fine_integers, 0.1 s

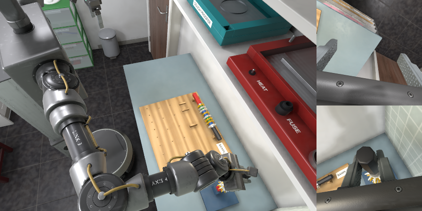R 485 -789 359, 65 -40 -64, -52 -85 0, 27. L 350 190 493, 0 0 -100, 0 100 0, 110. Base. Camera 144 -731 1017, 30 46 -83, 84 -54 1
48451,-78854,35942,25552,-7265,11957,2719,34959,18951,49315,13,-31408,-2,11000,0,0,0

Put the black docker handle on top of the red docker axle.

48464,-78881,35911,25548,-7268,11966,0,34936,18974,49318,14,-31410,1,11000,3,5,-3
